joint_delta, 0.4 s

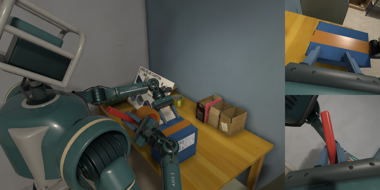R joints 0 41 -17 131 -43 51 -127, 283 -55 334, -6 96 29, 66 -18 73, 22. L joints 68 3 -60 47 -81 77 -73, 551 -82 182, -19 -71 -68, -96 27 -1, 70. Torso joints 395. Base. Camera -113 -548 756, 63 62 -46, 67 -73 -7

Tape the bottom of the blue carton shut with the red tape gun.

R467503499532488484494479 L494499492498488492496501
